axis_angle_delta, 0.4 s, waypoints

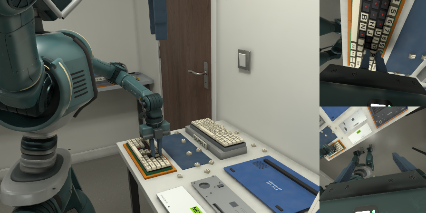R 330 -254 552, 0 0 -100, 0 -100 0, 110. L 336 217 49, 0 0 -100, 96 27 0, 17. Base. Camera 275 -852 599, 8 94 -32, 99 -10 -6

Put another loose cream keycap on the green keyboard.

right position: 0.0 0.0 0.0
left position: -0.1 0.0 -0.5; gripper: 0.9
base: 0.0 0.0 0.0
